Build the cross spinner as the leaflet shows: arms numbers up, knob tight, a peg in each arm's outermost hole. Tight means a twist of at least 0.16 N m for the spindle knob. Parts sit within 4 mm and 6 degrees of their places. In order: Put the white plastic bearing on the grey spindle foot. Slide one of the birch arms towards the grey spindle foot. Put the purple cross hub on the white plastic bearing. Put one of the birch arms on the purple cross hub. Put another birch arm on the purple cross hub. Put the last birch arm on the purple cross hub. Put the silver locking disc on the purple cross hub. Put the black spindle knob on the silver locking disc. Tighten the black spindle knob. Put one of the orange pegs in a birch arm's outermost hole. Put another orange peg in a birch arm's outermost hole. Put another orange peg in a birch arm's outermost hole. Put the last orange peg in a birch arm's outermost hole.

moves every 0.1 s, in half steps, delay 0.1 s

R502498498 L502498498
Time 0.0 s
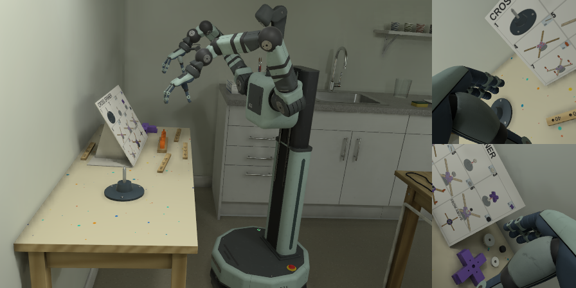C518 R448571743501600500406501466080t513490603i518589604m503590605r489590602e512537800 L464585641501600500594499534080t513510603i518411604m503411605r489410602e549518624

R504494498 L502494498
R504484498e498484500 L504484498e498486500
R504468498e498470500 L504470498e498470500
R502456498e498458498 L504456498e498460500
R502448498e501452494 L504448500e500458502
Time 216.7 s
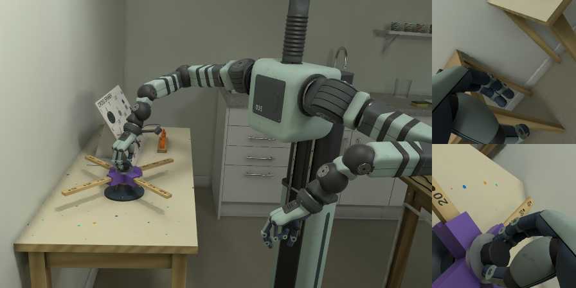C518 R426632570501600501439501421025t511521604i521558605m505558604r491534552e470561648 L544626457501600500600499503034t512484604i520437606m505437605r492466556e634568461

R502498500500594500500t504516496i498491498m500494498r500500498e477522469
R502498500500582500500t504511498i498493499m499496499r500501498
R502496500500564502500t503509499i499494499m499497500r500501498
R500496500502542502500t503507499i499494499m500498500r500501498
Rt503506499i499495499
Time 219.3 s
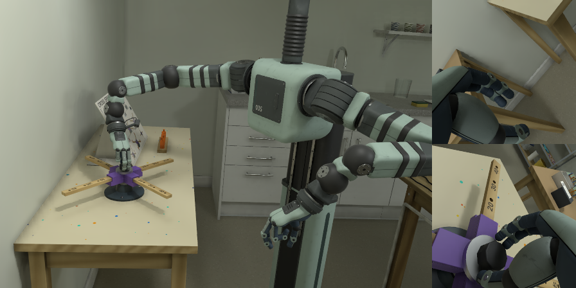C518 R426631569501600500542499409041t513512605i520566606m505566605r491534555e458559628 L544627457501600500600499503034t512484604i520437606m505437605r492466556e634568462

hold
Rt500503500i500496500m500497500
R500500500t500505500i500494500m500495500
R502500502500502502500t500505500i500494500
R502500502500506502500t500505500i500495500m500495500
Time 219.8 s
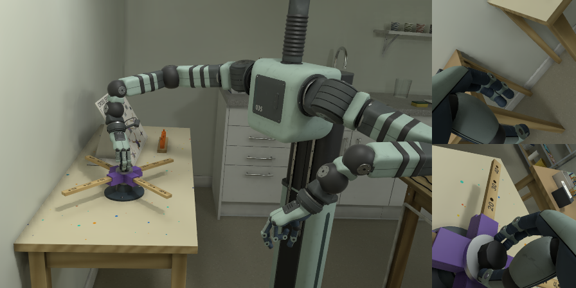C518 R425632569500600500542500409034t513515605i520562606m505562605r491534555e458559628 L544627457501600500600499503034t512484604i520437606m505437605r492466556e634568461

R502500502500526500500t500505500m500496500
R502500502500548500500t500506499i499496499m500498499
R504500502500572500500t501517495i499491497m500494497r500500498
R502498502500590500500t503525492i498487496m500490496
R502496502498596500500t504518495i499490497m500493498r500500498
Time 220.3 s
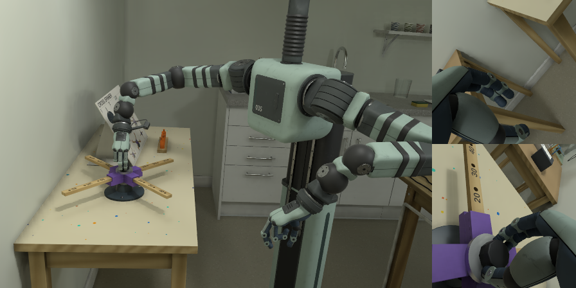C518 R425632570500600501500501400025t511520604i520558605m505558604r491534554e464561639 L544626457501600500600499503034t512484604i520437606m505437605r492466556e634568462

R502496500498598500500t505520495i498487497m500491498r500500498e532504540
R502496500498600500500t505518495r500500498
R502496500500598500500t504516496i498489498m500493498r500500498
R502496500500594500500t504512497i499492498m500496498r500500498
R502498500500590500500t503507499i499494499m500498500r500500498
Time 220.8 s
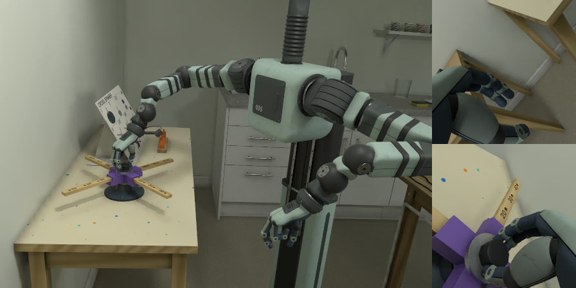C518 R426632570501600500421501439025t512520604i520558606m505557605r491534551e470562647 L544626457501600500600499503034t512484604i520437606m505437605r492466556e634568461

R502498500500574500500t503505499i499495499m500499500r500501498e468526446
R502496500502556502500t503504499i499496499
R500498500502534502500t503503499m500500499
Rr500500501
Rt503508499i499496499m500499500
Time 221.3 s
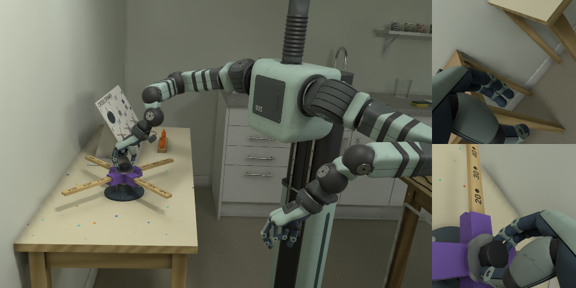C518 R426632570500600500401500487027t512518604i520558605m505557605r491535549e464566637 L544627457501600500600499503034t512484604i520437606m505437605r492466556e634568461

Rt503513498i499494499m500497500r500501500
R502496500t503512498m500497499
Rt501504499i500497499m500499499r500500499
R500494498500498500500t500499500i500500499m500501500r500499500
R502494498500480500500t500498500i500501500m500501500
